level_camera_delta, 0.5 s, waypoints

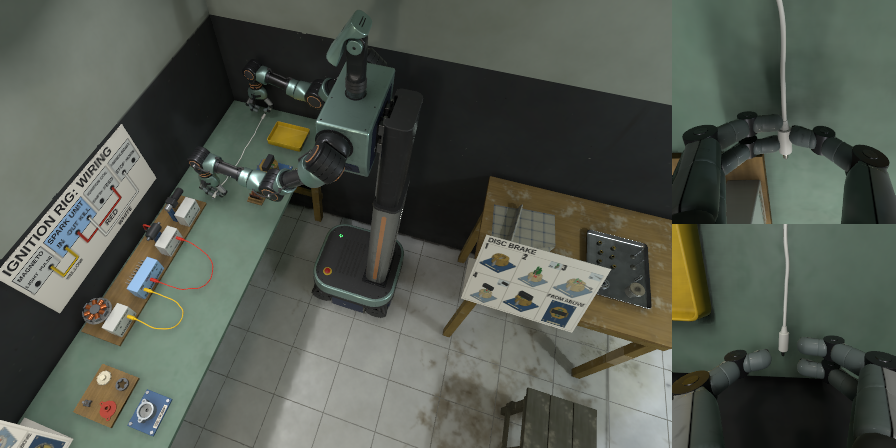R -381 1385 1486, -1 100 0, -98 0 22, 23, tips 0 -20 130, 12 20 131, -12 20 130. L -535 1410 1009, 0 100 0, 92 0 -40, 5, tips 0 13 129, 12 -9 130, -12 -10 130. Base. Camera 1433, -1 85 52, 100 1 0

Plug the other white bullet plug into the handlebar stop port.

R500549499500499500499t500500500i500500500m500501500 L499500500500500500495t500490495i500508496m500509496 B500500500
